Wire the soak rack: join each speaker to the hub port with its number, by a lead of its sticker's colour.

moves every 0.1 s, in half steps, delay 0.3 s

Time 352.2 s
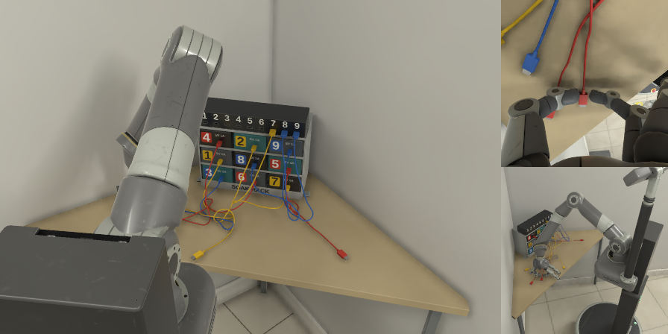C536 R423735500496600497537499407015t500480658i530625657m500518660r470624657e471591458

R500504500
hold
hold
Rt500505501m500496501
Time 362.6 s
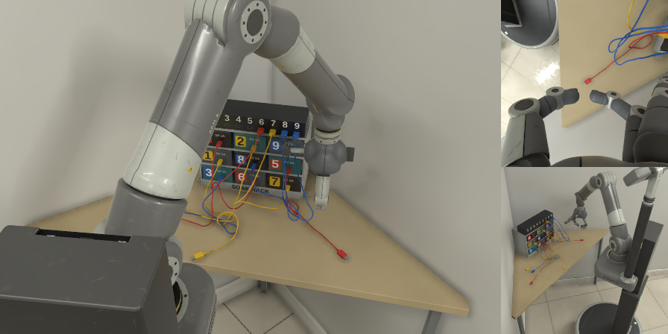C536 R545692474502600498529502596016t500479658i530623659m500519660r470625657e494560422

R533578519502554495500
R526570515503542496500
R518556513501530497500
R511542508501518497500
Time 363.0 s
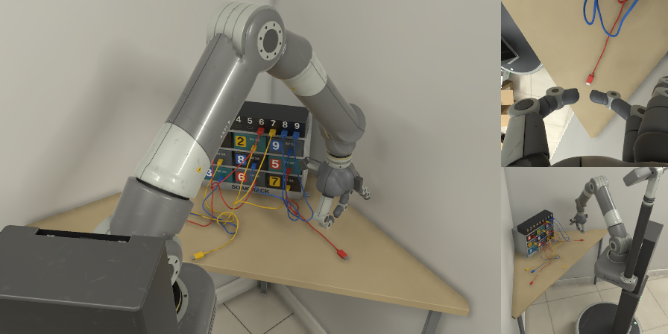C536 R554711476503600496570501571016t500479658i530623659m500519660r470625657e499573435

R503528505501510497500
R501512502
hold
hold
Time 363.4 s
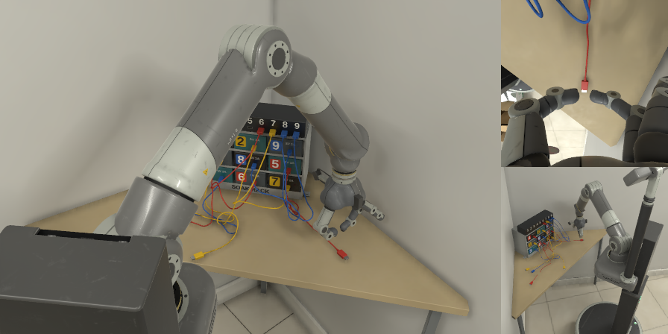C536 R558722479503600496583500555016t500479658i530623659m500519660r470625657e502582440

hold
R502520499
R503544496
R503554496
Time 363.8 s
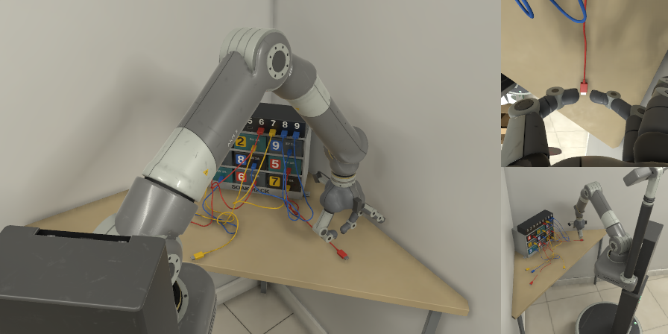C536 R558723479504600496584499554016t500479658i530623659m500519660r470625657e502582440

R502548499
R499538498
R499528498
R500518500
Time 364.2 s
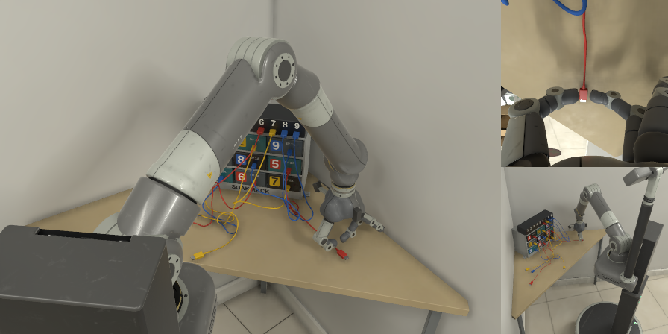C536 R558733478504600496584499555016t500479658i530623659m500519660r470625657e505589443

R500510500
hold
R500504500500498500500
hold
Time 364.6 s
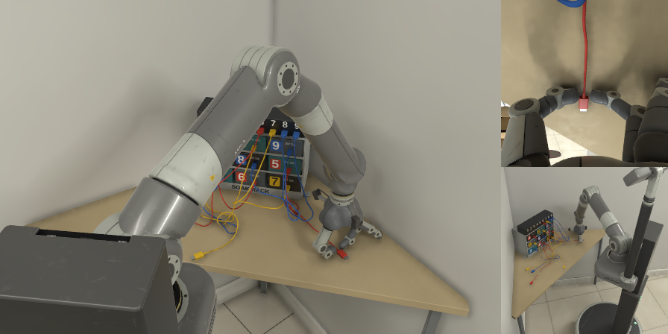C536 R558737478504600496584499555015t500480658i530623659m500518660r470625657e506591444

hold
Rt500504500i500502498m500496500
hold
Rm500496500
Rt500503501m500496501
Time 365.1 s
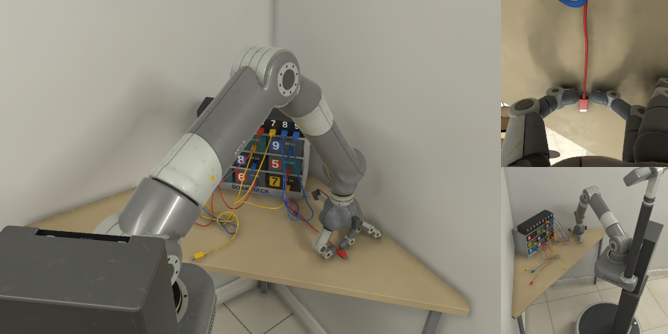C536 R558737478504600496583499555015t500480657i530623659m500518660r470625657e506592444

Rt500503501m500496501
Rt500503501m500496501
Rt500504500m500495500
Rt500504500m500495500
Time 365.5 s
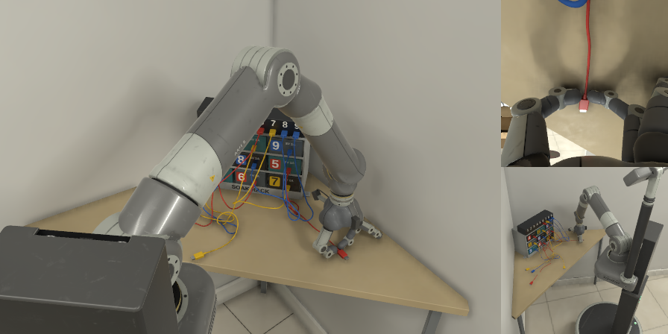C536 R558737478504600496583499555006t500484657i530622659m500513660r470625657e506591444

Rt500504500
Rt500499500m500499500
Rt500502499i500501499m500496498r500497503
Rt500502498i500497502m500494497r500493506
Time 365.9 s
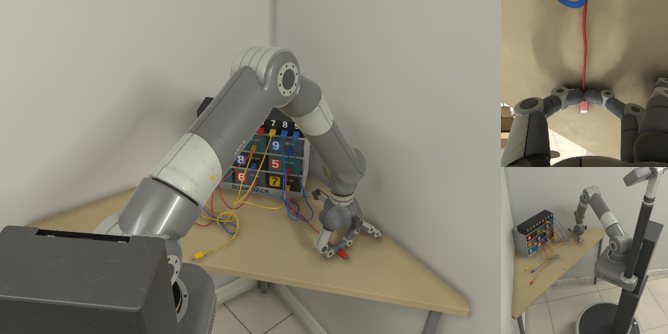C536 R558737478504600496583499555000t500487658i530622660m500509660r470625657e506591444

R499500498i500495504r500493506
R499494498i500494505r500492506
R499486498i500495504r500492506
R499476498r500492506
R500468500i500498502r500492505
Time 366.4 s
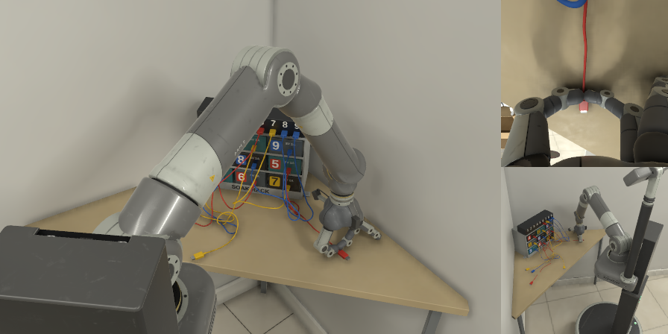C536 R558737478504600496583498555000t500487658i530618663m500508660r470619662e506591443

R500466500t500502499m500497498r500495503
R500474500i500500499m500497499r500498501
Ri500502499
R500498500i500504497
